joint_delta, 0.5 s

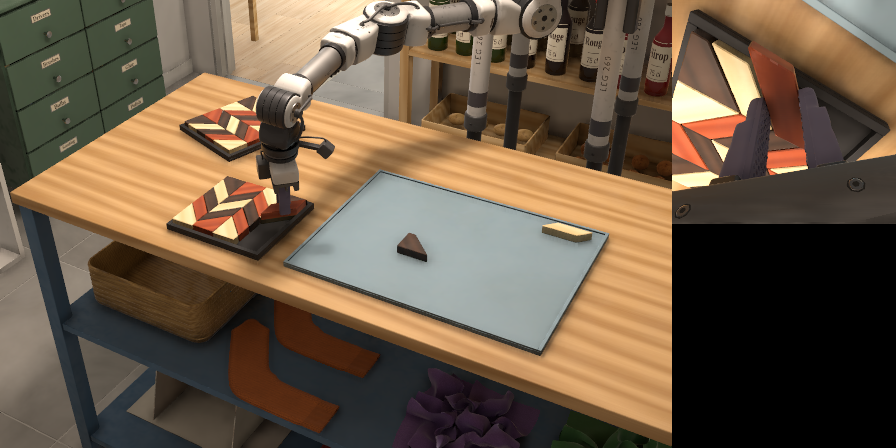R joints 40 95 -101 44 -84 93 -130, 874 -237 71, -11 -9 -99, 72 68 -15, 23. Torso joints 626. Base. Camera 2051 609 1009, -70 -43 -56, -51 86 -2

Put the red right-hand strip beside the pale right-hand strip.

R469485490414488493424490
